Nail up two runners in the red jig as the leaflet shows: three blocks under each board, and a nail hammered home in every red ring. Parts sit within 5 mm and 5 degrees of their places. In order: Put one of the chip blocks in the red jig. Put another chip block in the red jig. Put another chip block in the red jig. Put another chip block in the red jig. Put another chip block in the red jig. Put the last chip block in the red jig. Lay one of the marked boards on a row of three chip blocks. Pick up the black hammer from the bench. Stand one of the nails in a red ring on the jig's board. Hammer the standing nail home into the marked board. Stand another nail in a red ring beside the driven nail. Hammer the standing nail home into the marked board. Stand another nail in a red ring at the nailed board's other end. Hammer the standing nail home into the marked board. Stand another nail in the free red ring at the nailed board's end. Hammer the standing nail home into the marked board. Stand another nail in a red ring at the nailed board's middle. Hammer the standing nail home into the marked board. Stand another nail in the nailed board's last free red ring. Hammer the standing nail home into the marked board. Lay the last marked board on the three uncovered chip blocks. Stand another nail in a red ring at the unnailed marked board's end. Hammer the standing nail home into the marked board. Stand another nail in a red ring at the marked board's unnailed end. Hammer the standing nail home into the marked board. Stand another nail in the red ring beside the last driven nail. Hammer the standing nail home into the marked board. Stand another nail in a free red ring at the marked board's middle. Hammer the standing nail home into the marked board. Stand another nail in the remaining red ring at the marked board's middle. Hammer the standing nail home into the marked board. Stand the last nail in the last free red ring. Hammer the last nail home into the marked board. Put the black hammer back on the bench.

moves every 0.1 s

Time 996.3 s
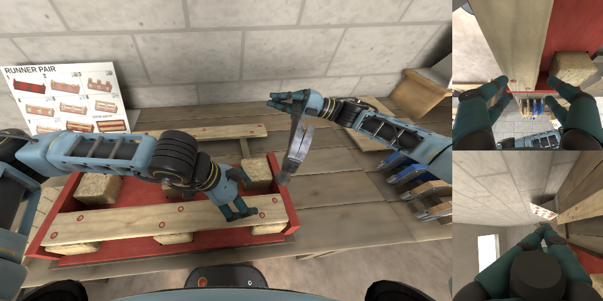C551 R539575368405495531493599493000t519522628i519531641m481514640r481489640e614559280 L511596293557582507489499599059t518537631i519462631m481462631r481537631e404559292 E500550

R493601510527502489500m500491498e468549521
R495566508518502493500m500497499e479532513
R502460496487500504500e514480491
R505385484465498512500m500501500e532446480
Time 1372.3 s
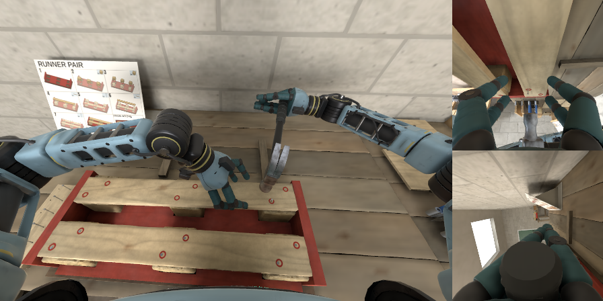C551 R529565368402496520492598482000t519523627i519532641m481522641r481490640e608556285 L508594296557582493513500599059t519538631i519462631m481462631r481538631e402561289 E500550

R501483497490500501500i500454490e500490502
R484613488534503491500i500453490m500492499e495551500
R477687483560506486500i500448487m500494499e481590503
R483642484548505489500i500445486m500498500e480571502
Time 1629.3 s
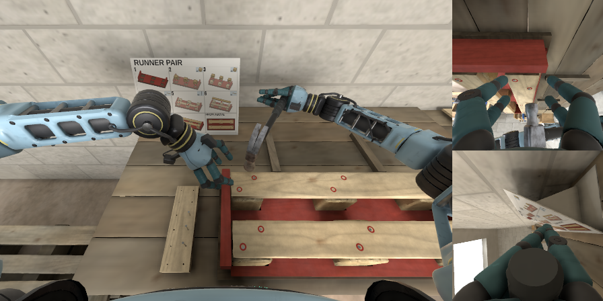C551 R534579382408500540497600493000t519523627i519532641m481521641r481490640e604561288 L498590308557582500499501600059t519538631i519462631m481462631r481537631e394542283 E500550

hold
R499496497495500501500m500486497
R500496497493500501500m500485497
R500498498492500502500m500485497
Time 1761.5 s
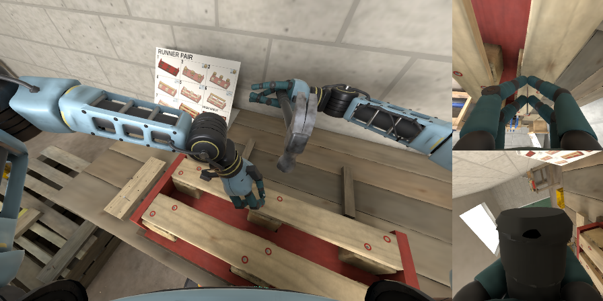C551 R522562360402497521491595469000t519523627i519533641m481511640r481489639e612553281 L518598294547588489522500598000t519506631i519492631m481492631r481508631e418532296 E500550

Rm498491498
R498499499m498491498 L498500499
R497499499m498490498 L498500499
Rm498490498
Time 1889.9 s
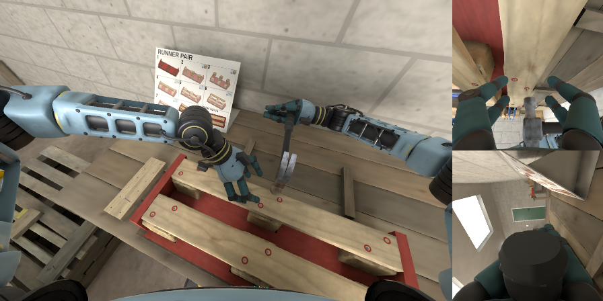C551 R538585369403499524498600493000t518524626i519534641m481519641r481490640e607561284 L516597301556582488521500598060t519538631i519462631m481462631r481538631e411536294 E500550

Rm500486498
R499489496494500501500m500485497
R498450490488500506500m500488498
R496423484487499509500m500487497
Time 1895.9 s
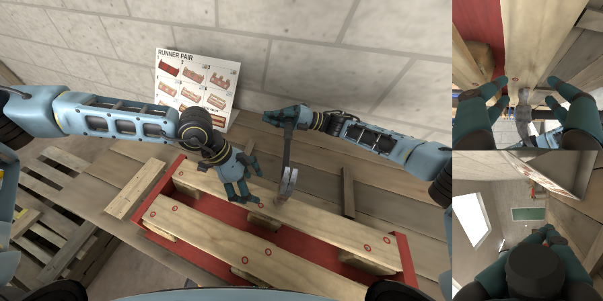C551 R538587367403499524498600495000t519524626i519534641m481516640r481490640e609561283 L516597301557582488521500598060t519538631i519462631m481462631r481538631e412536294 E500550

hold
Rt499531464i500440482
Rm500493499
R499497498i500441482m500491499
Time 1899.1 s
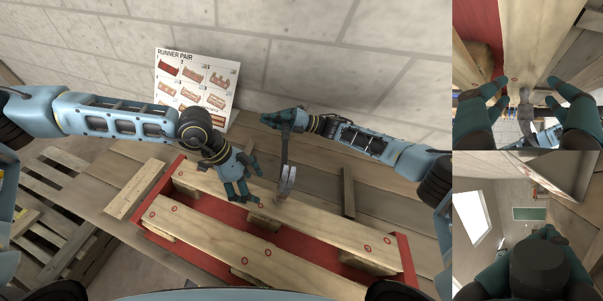C551 R537585369403497524496600495000t518524626i519534641m481516640r481489640e607561284 L516597301557582488521500598060t519538631i519462631m481462631r481538631e411536294 E500550

R515367510i500451489m500497500e505442499
R499497496495500500500i500460493m500492499e500498500
R483625484537503489500i500457492e494556502
R476691479561505483500t501531464i500453491m500496500e477591506
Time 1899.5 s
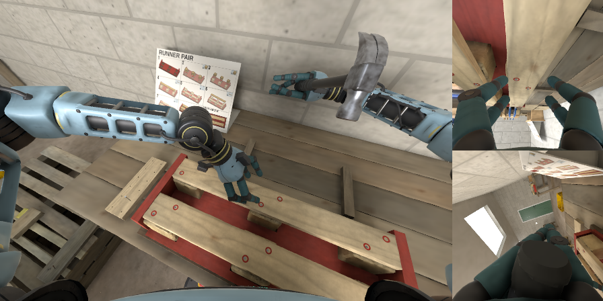C551 R539569371403497523491597477000t518525626i519536641m481512640r481490640e608555285 L516597302557582488521500598060t519538631i519462631m481462631r481538631e412536295 E500550

R483632482544505487500i500449490m500498500e481564504
R499499496500502499500i500447488e503499498
R514372510459498510500i500444487e520437497
R523309517438495516500i500442485m500500499e514413500
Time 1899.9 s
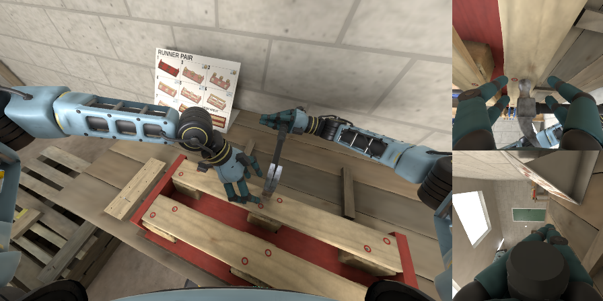C551 R537586369403497525496600496000t519524626i519534641m481521641r481489640e607562284 L516597301557582488521500598060t519538631i519462631m481462631r481538631e412536294 E500550

R516365509454496512500t500532463i500451489e504439502
R498497495495499500500i500453490e500498501 Le499502500
R483624484537503488500i500451489m500489498e494556503
R476689479561505483500i500447488m500495499e477591507
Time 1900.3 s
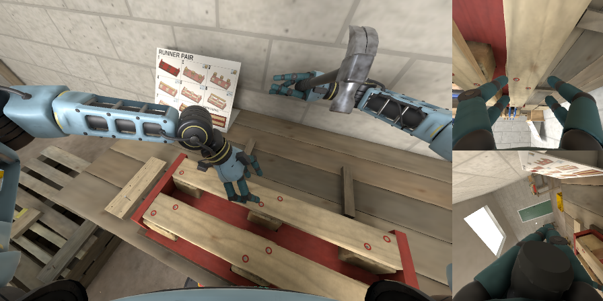C551 R540562371403497523490595469000t519524626i519535641m481512640r481489640e609554285 L517597302557582488521500598060t519538631i519462631m481462631r481538631e412536295 E500550

R484631482544504488500i500444486m500499500e481565503
R499497496499501500500i500442484e502499499
R513373510458498510500t499531464e521438494
R523308518438496516500i500441483e514412500
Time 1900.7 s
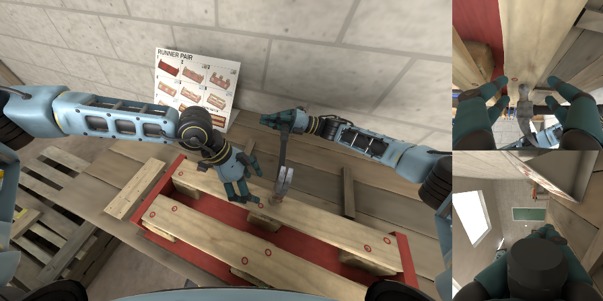C551 R537585368403497524496600496000t519523627i519533641m481519641r481489640e608562284 L516597301557582488521500598060t519538631i519462631m481462631r481538631e411536294 E500550

R515365510454496512500i500455491m500494499e504441501
R499496496496499499500i500465495e499498500
R483624484538503488500i500462494m500493499e494555502
R476690479561505483500i500458493e477590507
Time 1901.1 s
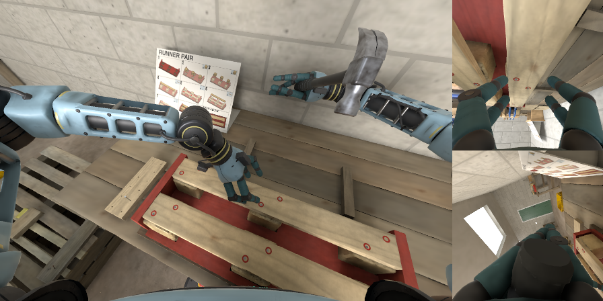C551 R539570370403497523492597477000t518525625i519537641m481513640r481489640e609555285 L516597302557582488521500598060t519538631i519462631m481462631r481538631e412536295 E500550

R483631482544505488500i500453492m500498500e481564504
R499497496499501500500i500451491m500499500e502499499
R514372510458498510500i500447489m500498499e521438494
R523309517438495515500i500445487m500499500e514410498
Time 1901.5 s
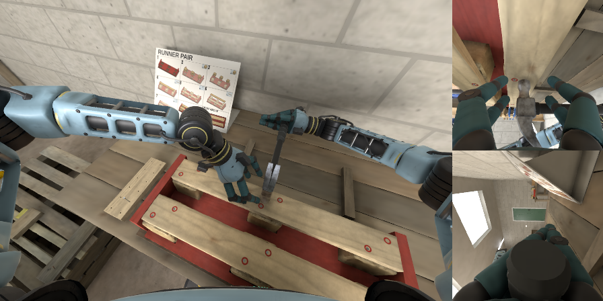C551 R536586368403497525496600496000t518524626i519535641m481522641r481489640e608562284 L516597301557582488521500598060t519538631i519462631m481462631r481538631e412536294 E500550

R516365509454496512500i500448488m500492499e505441500
R499497496496500500500i500451489m500489499e500497500
R483624484537503489500i500449488m500488498e494556502
R476690479561505483500t500531464i500445486m500493499e477591507
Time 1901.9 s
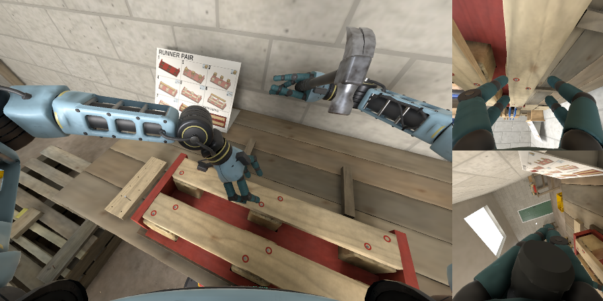C551 R539569370403497523492597477000t518525626i519535641m481513640r481489640e609554285 L516597302557582488521500598060t519538631i519462631m481462631r481538631e412536295 E500550

R483631482544504488500i500443485m500497499e481565503
R499498496499502499500i500441483m500499500e503499499
R510419506471499504500e516457498
R512438509473500502500e509465502
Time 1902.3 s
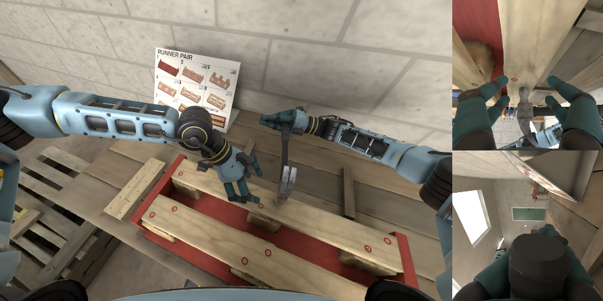C551 R536588367403497524497600498000t518524626i519534641m481516641r481489640e608563284 L516597301557582488521500598060t519538631i519462631m481462631r481538631e411536294 E500550

R508489506485500499500i500450488m500497500e497490506
R504512505i500451489m500495499e493501508
Ri500449488m500495499e496502504
Rt501532464i500446486
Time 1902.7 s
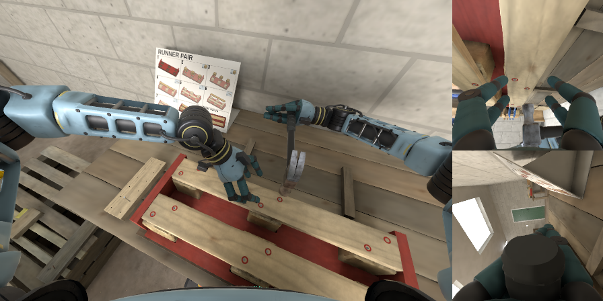C551 R538587370403500524498599489000t518524626i519534641m481519641r481490640e607561285 L516597301556582488521500598060t519538631i519462631m481462631r481538631e411536294 E500550

Ri500444485m500487498
Ri500442483m500487497
R497489496495500501500t500532464i500442483m500486497
R495473492496500503500i500441482m500490498
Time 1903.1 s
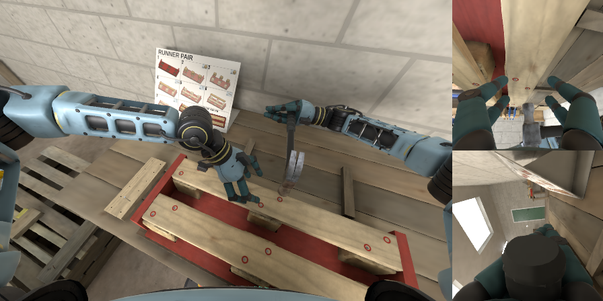C551 R538586370403500524497599490000t519523627i519533641m481513640r481490640e607561285 L516597301557582488521500598060t519538631i519462631m481462631r481538631e411536294 E500550

R499429494484499508500m500488497e511472494
R509370503461497513500t500532463m500487497e506446497
R509396504464497510500t500533463e502455499
R497505495497500499500e498501502 L498499498e500500500
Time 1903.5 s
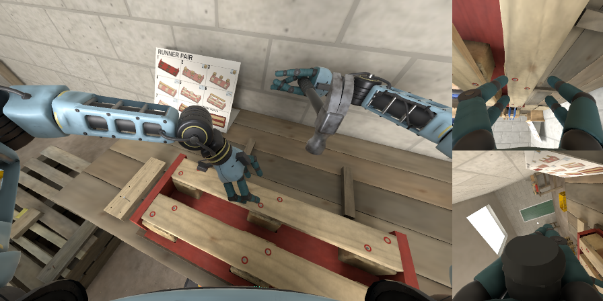C551 R540558370403495523488595470000t519523627i519533641m481511639r481490640e610548282 L516597301556582488521500598060t519538631i519462631m481462631r481538631e411536294 E500550

R482627485536503488500m500491498e491555505 Le499503500
R476692481560505483500m500500501e474591511
R483633484543505488500t500532464m500504501e479565507
R499498496498501500500m500503501e503499497
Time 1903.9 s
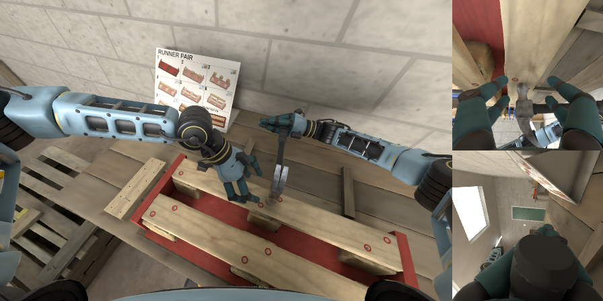C551 R534601365403495524499599514000t519523627i519533641m481506639r481488640e604570284 L516597301556582488521500598060t519538631i519462631m481462631r481538631e411536294 E500550

R515373508458497509500m500504501e521438495
R523309515439495515500m500503500e516412496
R516365508454496512500t500533463i500451488m500495499e506440498
R498498496496500500500t500533462i500453489e499498501 Le501501501
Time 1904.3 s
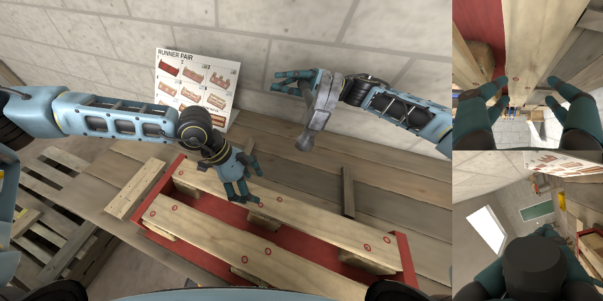C551 R540554370403496523487592464000t519523627i519532641m481516640r481489640e610548283 L516597301557582488521500598060t519538631i519462631m481462631r481538631e411536295 E500550

R483625486537503489500i500450488m500495499e492556504
R476691481561505483500i500447486m500495499e475592509
R484632484544504488500i500444485m500497500e479565506
R499498496500501499500i500442483e502499499
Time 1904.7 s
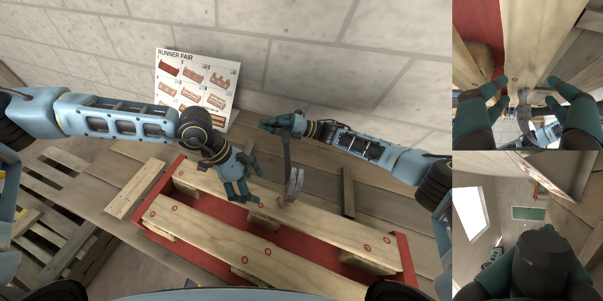C551 R534601365403496524499599513000t519524626i519534641m481512640r481489640e604570284 L516597301556582488521500598060t519538631i519462631m481462631r481538631e411537294 E500550

R513373509459498509500i500441482e522438492
R522309516439497515500i500440482e517411495
R516366511455497512500i500455490m500496499e506440498
R499498497496500500500t499533463i500470496m500492499e500498501 Le502501501
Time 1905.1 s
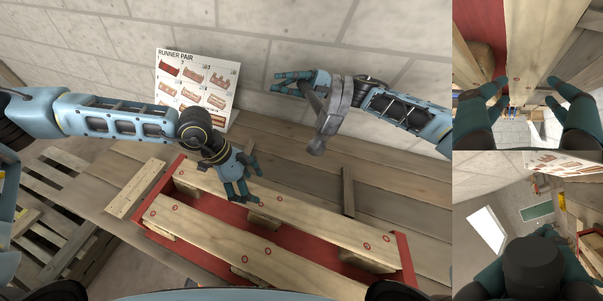C551 R540554370403496523487592464000t519523627i519533641m481518641r481490640e611548283 L516597301557582488521500598060t519538631i519462631m481462631r481538631e411537295 E500550

R484625486538503489500i500467495m500492499e491556506
R476690480561505483500i500461495m500494499e475591510
R483632483544505487500i500456494m500497499e480565507
R498498496499502499500i500453493e503500499
